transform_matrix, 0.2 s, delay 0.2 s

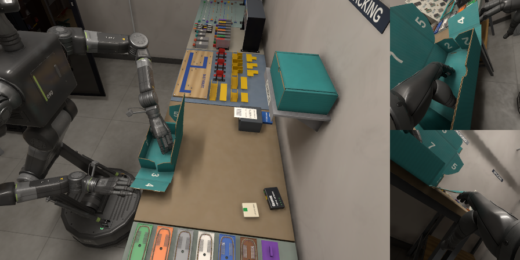R 374 -214 822, 77 -1 -64, 64 -1 77, 96, tips 15 -21 118, 21 114 119, 4 114 121, -13 115 116, -28 111 98. L 447 25 865, 1 -2 -100, -60 80 -2, 96, tips 15 10 124, 21 -103 125, 4 -102 125, -13 -103 122, -28 -102 103. Base. Camera 685 -681 1733, -7 69 -72, 99 12 2
right matrix: 0.013 0.643 0.766 0.374 1.000 -0.010 -0.008 -0.214 0.003 0.766 -0.643 0.822; gripper: 0.096; thumb: 0.015 -0.021 0.118; index: 0.021 0.114 0.119; middle: 0.004 0.114 0.121; ring: -0.013 0.115 0.116; little: -0.028 0.111 0.098
left matrix: -0.797 -0.604 0.013 0.447 -0.605 0.796 -0.017 0.025 0.000 -0.021 -1.000 0.865; gripper: 0.096; thumb: 0.015 0.010 0.124; index: 0.021 -0.103 0.125; middle: 0.004 -0.102 0.125; ring: -0.013 -0.103 0.122; little: -0.028 -0.102 0.103
base: 0.000 0.000 0.000

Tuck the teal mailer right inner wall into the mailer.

right matrix: 0.048 0.675 0.737 0.373 0.998 -0.067 -0.003 -0.182 0.047 0.735 -0.676 0.883; thumb: 0.015 -0.013 0.121; index: 0.021 0.110 0.121; middle: 0.004 0.112 0.122; ring: -0.013 0.109 0.121; little: -0.028 0.107 0.101
left matrix: -0.796 -0.606 -0.002 0.446 -0.606 0.796 -0.002 0.027 0.003 0.000 -1.000 0.858; thumb: 0.015 0.008 0.125; index: 0.021 -0.103 0.126; middle: 0.003 -0.104 0.127
